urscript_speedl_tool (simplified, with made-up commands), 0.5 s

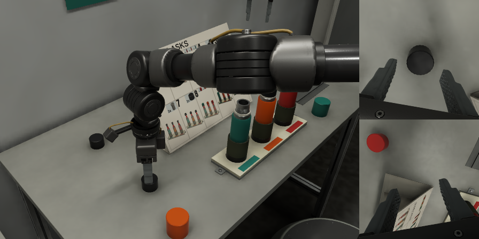R 280 415 1209, 0 100 0, 97 0 -26, 56. L -80 620 645, 0 100 0, -8 0 100, 62. Base. Camera 687, 0 58 81, 100 0 0

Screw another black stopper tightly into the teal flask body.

right: speedl(in_tool([0.000, 0.000, 0.000, 0.00, 0.00, 0.00]), a=5)
right: rq_move(125)
left: speedl(in_tool([-0.002, 0.004, 0.075, 0.00, 0.00, 0.00]), a=5)
left: rq_move(111)
set_base([0.000, 0.000, 0.000])
